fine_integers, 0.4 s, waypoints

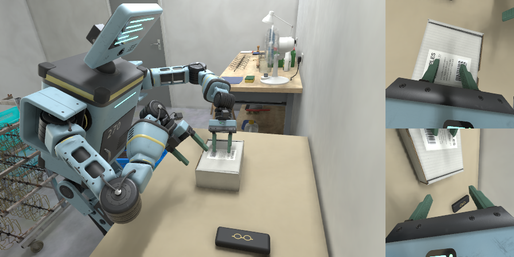R 455 -102 986, 64 3 -76, 76 4 65, 89. L 526 40 924, 1 -61 -79, -100 0 -2, 50. Base. Camera 663 -791 1452, -26 86 -45, 97 25 -8
45479,-10245,98552,17751,18610,6766,8865,52643,3991,92444,18463,-18541,6425,4956,0,0,0

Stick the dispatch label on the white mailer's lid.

48653,-18099,100421,19426,19300,4876,9965,52611,3910,91430,18463,-18542,6424,7956,-6,5,-1
